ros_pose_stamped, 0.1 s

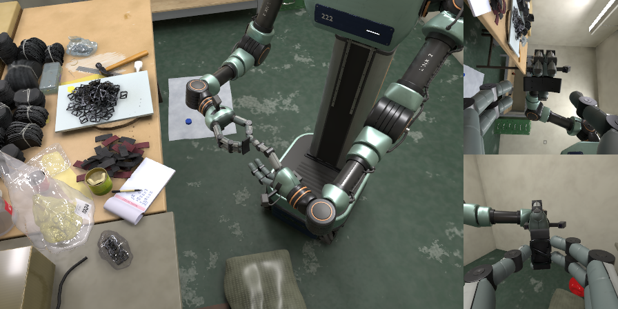R 536 -95 226, 33 94 0, 94 -33 0, 24, tips 0 -20 145, 12 20 146, -12 20 146. L 550 -44 220, -30 -95 0, -1 0 100, 75, tips 0 47 145, 12 -46 146, -12 -46 146. Camera 1045 251 985, -48 -37 -80, -57 82 -3
right_pose: {position: {x: 0.5357, y: -0.0947, z: 0.2264}, orientation: {x: -0.577, y: -0.411, z: -0.575, w: 0.409}}
right_gripper: {position: 0.0237}
right_thumb: {thumb_x: 0.0000, thumb_y: -0.0204, thumb_z: 0.1447}
right_index: {index_x: 0.0115, index_y: 0.0203, index_z: 0.1463}
right_middle: {middle_x: -0.0115, middle_y: 0.0203, middle_z: 0.1463}
left_pose: {position: {x: 0.5500, y: -0.0437, z: 0.2204}, orientation: {x: 0.698, y: -0.110, z: -0.105, w: 0.700}}
left_gripper: {position: 0.0754}
left_thumb: {thumb_x: 0.0000, thumb_y: 0.0469, thumb_z: 0.1452}
left_index: {index_x: 0.0115, index_y: -0.0455, index_z: 0.1465}
left_middle: {middle_x: -0.0115, middle_y: -0.0455, middle_z: 0.1465}

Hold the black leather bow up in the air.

right_pose: {position: {x: 0.5355, y: -0.0910, z: 0.2274}, orientation: {x: -0.576, y: -0.409, z: -0.577, w: 0.410}}
right_gripper: {position: 0.0088}
right_thumb: {thumb_x: 0.0000, thumb_y: -0.0149, thumb_z: 0.1429}
right_index: {index_x: 0.0115, index_y: 0.0160, index_z: 0.1448}
right_middle: {middle_x: -0.0115, middle_y: 0.0160, middle_z: 0.1448}
left_pose: {position: {x: 0.5447, y: -0.0633, z: 0.2211}, orientation: {x: 0.699, y: -0.107, z: -0.106, w: 0.699}}
left_gripper: {position: 0.0758}
left_thumb: {thumb_x: 0.0000, thumb_y: 0.0470, thumb_z: 0.1451}
left_index: {index_x: 0.0115, index_y: -0.0459, index_z: 0.1465}
left_middle: {middle_x: -0.0115, middle_y: -0.0459, middle_z: 0.1465}
